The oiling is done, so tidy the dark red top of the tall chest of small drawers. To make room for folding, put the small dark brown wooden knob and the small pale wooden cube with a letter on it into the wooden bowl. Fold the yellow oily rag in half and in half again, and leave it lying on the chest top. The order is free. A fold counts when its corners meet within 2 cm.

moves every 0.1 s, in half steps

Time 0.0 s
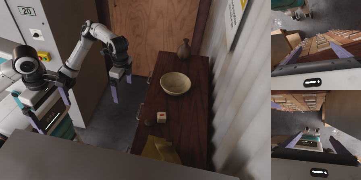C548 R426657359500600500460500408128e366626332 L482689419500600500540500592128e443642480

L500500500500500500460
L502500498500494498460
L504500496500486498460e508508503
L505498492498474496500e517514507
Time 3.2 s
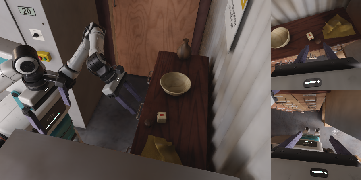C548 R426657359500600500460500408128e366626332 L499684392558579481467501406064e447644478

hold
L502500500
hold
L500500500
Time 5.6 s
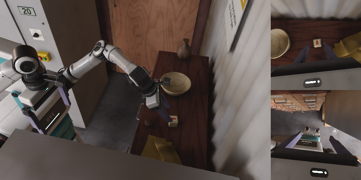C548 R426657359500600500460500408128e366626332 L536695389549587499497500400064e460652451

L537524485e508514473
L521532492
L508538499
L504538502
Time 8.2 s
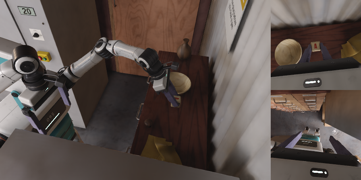C548 R426657359500600500460500408128e366626332 L544687404549587490479500402039e461654462

L518502597500526500500
L518502597500522500500
L518504595500518500500
L518508589500512500500e492518551
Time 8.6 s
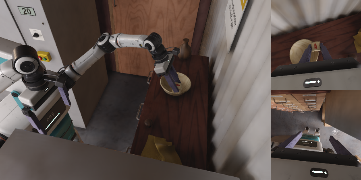C548 R426657359500600500460500408128e366626331 L548688425547587481463500407039e461659479

L517512579500506500500e491514541
L511510557
L507506536
L503502516
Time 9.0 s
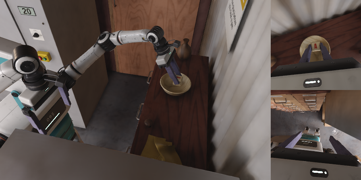C548 R426657359500600500460500408128e366626331 L551690439546586480460500408039e460662486

hold
hold
L500510500
L502524502
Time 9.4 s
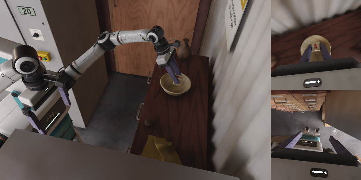C548 R426657359500600500460500408128e366626332 L551691439546587480460500408039e460662486

L504538504
L504544504
L502540502
L502532502
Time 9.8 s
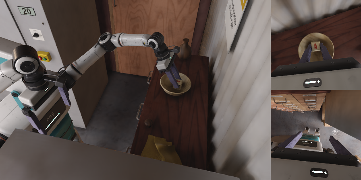C548 R426657359500600500460500408128e366626331 L552698440546587480460500408039e460666490

L500524500
L500520500500500500510
hold
L500504500
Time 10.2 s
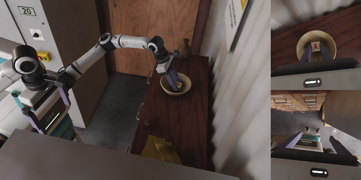C548 R426657359500600500460500408128e366626331 L552704440546587480460500408039e460668491

hold
hold
hold
hold
hold
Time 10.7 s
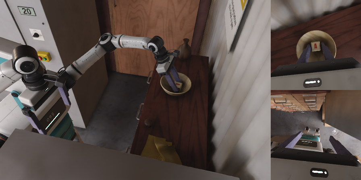C548 R426657359500600500460500408128e366626331 L552704440546587480460500408049e460668491

L498488500
L496474500
L490450499
L481436490500500500515
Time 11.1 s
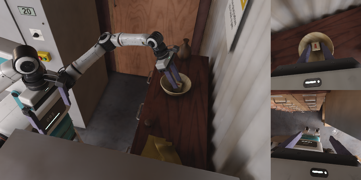C548 R426657359500600500460500408128e366626331 L550696440546586480460500408049e460666490

L463446465
L448468436e487470487
L443488421
L443498417
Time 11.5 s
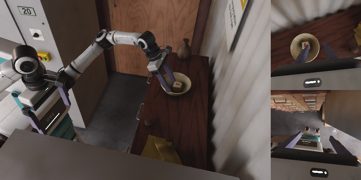C548 R426657359500600500460500408128e366626332 L539690426546586480460500408064e457660487

L445504416
L445504416
L443504415
L443504415e497474464
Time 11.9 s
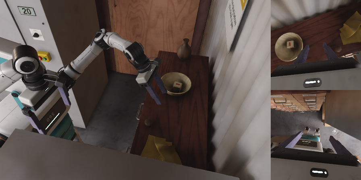C548 R426657359500600500460500408128e366626332 L527691407546586480460500408064e457656482

L443508417e495472460
L443514421
L446518426
L452520436
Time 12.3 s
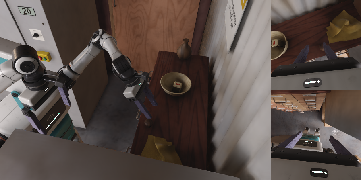C548 R426657359500600500460500408128e366626332 L516693393546586480460500408064e456651474

L466516455
L480510472
L491504487
hold
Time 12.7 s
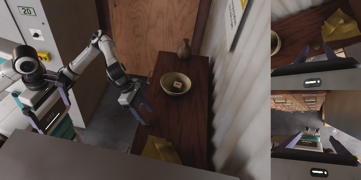C548 R426657359500600500460500408128e366626332 L510695386546586480461500408064e456649469

hold
hold
L502512500
L504526498
L506540497
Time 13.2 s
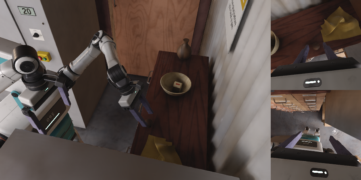C548 R426657359500600500460500408128e366626332 L511699385546587480460500408064e457650470

L508542497
L508538497
L506530497e504504500
L502516498
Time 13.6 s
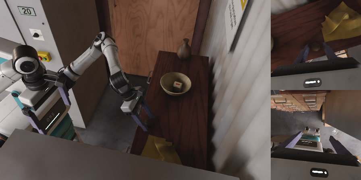C548 R426657359500600500460500408128e366626332 L512707385546587480460500408064e459652470

L500504500
hold
L500500500500500500460
L500500500500500500460
L500500500500500500460
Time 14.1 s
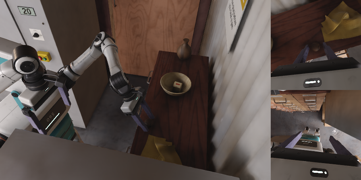C548 R426657359500600500460500408128e366626332 L512707385546586480460500408064e459652470

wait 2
L500500500500500500460
L500500500500500500490
L500500500500500500490
L500500500500500500490
hold
L500498500
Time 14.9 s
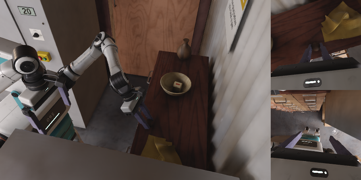C548 R426657359500600500460500408128e366626332 L512707385546586480460500408036e459652470

L500488500
L500472500
L500448500
L505428508
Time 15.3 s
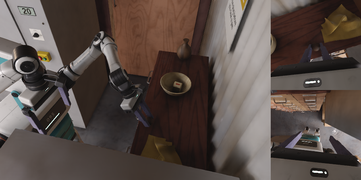C548 R426657359500600500460500408128e366626332 L512701385546586480460500408036e458651469

L517430533
L529446560
L541470581
L546490590e495516555
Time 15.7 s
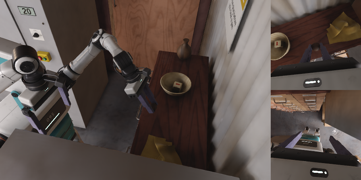C548 R426657359500600500460500408128e366626332 L518689396546586480460500408036e456651475

L546500594e495520555
L546500592e496524550
L546500592e498526544
L546500592e497524538
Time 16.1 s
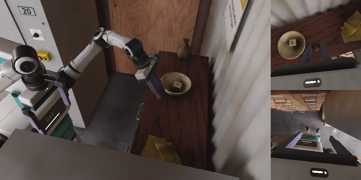C548 R426657359500600500460500408128e366626331 L528689416546586480460500408036e455657486

L546504592e497524534
L546506590e499524530
L543510585e500522526
L538512573
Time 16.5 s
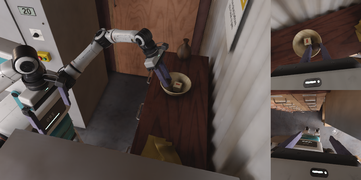C548 R426657359500600500460500408128e366626332 L539690436546587480460500408036e455662494

L527508552
L515504533
L507502515
hold
